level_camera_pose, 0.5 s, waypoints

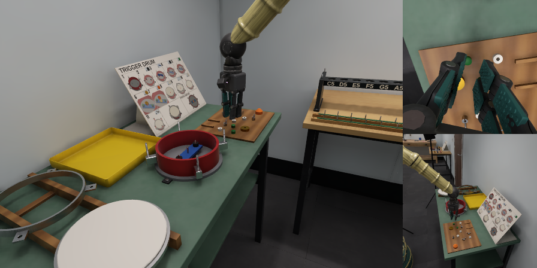R 95 331 845, -1 100 0, -59 0 81, 22. Base. Camera 417, -3 44 90, 100 6 0
R524583461499600500441500581022 B500500500

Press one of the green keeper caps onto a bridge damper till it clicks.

R524590462500600499441500581022
